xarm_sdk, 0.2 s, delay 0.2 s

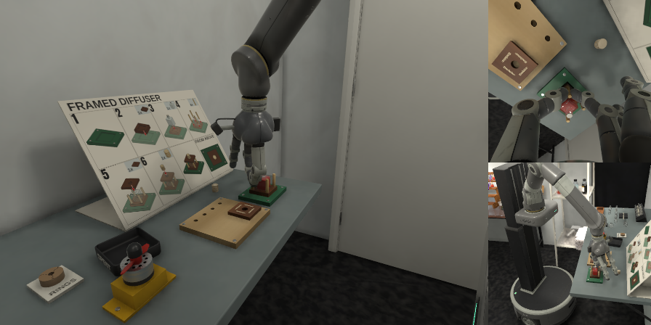R 610 -235 56, 10 -6 -99, 84 -53 11, 1, tips 0 -14 174, 30 99 175, 0 10 177, -30 99 175. Camera 179 242 306, 66 -68 -31, -73 -69 -2
arm.set_servo_cartesian([609.7, -235.4, 56.4, 173.6, -0.2, 57.9])
arm.set_gripper_position(4)
arm.move_thumb(0.0, -13.9, 174.3)
arm.move_index(30.3, 99.3, 174.8)
arm.move_middle(0.0, 10.1, 177.3)
arm.move_ring(-30.3, 98.5, 174.9)

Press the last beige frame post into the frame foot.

arm.set_servo_cartesian([609.7, -235.4, 55.5, 174.1, -0.2, 57.9])
arm.set_gripper_position(794)
arm.move_thumb(0.0, -85.0, 178.9)
arm.move_index(30.3, 124.3, 157.2)
arm.move_middle(0.0, 81.9, 180.7)
arm.move_ring(-30.3, 122.1, 159.2)
